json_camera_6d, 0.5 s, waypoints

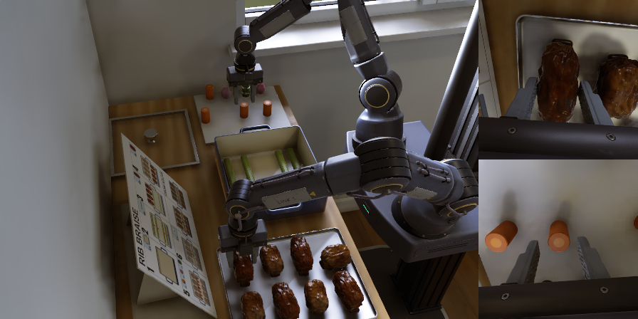R 17 -202 1677, 0 73 68, -98 14 -15, 45. L 7 251 1249, -1 73 68, 98 -14 15, 49. Base. Camera 1946, 0 -73 -68
{"right": {"position": [0.017, -0.202, 1.677], "rotation": [0.210, 0.669, -0.713, -0.978, 0.142, -0.154], "gripper": 0.045}, "left": {"position": [0.007, 0.251, 1.249], "rotation": [-0.207, -0.669, 0.714, 0.978, -0.137, 0.154], "gripper": 0.049}, "base": [0.000, 0.000, 0.000]}

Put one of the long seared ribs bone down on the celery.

{"right": {"position": [0.017, -0.202, 1.677], "rotation": [0.210, 0.670, -0.713, -0.978, 0.142, -0.154], "gripper": 0.045}, "left": {"position": [0.007, 0.234, 1.234], "rotation": [-0.216, -0.668, 0.713, 0.976, -0.145, 0.159], "gripper": 0.039}, "base": [0.000, 0.000, 0.000]}
